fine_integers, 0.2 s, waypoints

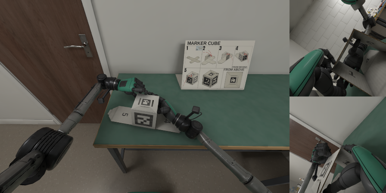R 496 -16 885, 4 99 10, 100 -4 -3, 96, tips 20 -13 123, 23 124 115, 4 139 114, -16 134 108, -35 123 86. L 548 4 893, 3 -80 -60, 44 55 -71, 28, tips 17 -18 106, 16 -77 108, 6 -44 75, -10 -40 67, -21 -39 60. Base. Head 0 34. Camera 162 0 1258, 72 0 -69, 0 -100 0
49627,-1581,88507,-11746,-10890,-12608,9600,1974,-1291,12294,2344,12377,11516,410,13948,11375,-1592,13410,10824,-3477,12321,8580,54821,353,89261,5746,25614,-12592,2774,1654,-1762,10632,1598,-7703,10771,617,-4368,7467,-989,-4001,6653,-2130,-3941,5959,0,0,0,13,5921

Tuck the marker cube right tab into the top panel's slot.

49741,-1388,88333,-11933,-10762,-12810,9600,1969,-1278,12258,2351,12377,11516,415,14001,11436,-1600,13423,10813,-3469,12340,8576,54541,351,88933,5755,25662,-12509,2594,1645,-1750,10614,1698,-7146,10739,541,-4368,7417,-980,-4055,6613,-2198,-3863,6018,15,41,4,29,5924
